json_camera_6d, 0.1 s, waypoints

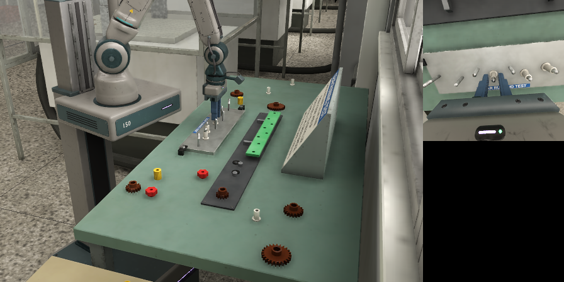R 16 -91 1548, 0 90 43, -33 41 -85, 22. Base. Camera 632, 0 -90 -43
{"arm": {"position": [0.016, -0.091, 1.548], "rotation": [0.945, 0.143, -0.294, -0.327, 0.409, -0.852], "gripper": 0.022}, "base": [0.000, 0.000, 0.000]}

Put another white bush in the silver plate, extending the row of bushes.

{"arm": {"position": [0.016, -0.107, 1.543], "rotation": [0.947, 0.138, -0.290, -0.321, 0.414, -0.852], "gripper": 0.022}, "base": [0.000, 0.000, 0.000]}
